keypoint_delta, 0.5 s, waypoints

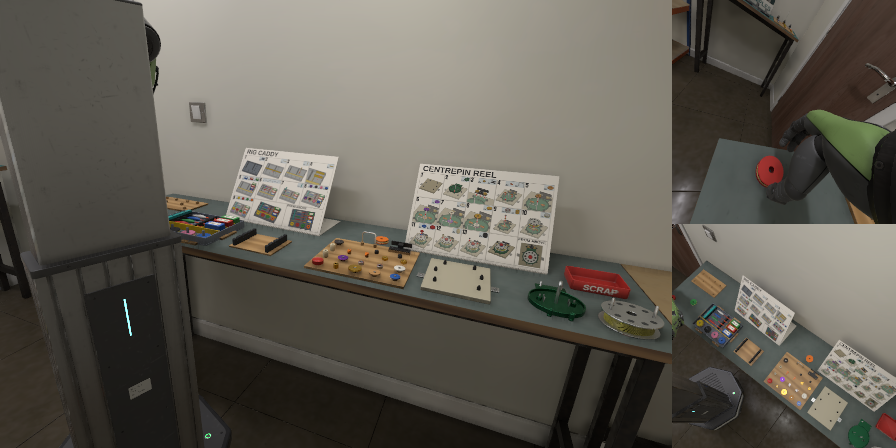R -902 404 1341, 0 100 0, -69 0 73, 59, tips 15 10 124, 24 84 125, 6 84 126, -10 40 66. Base. Camera 455, 1 32 95, 100 -3 0

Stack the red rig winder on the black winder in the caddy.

R499534500497500503504500497t500500500i500500500m500500500r500500499 B500500499
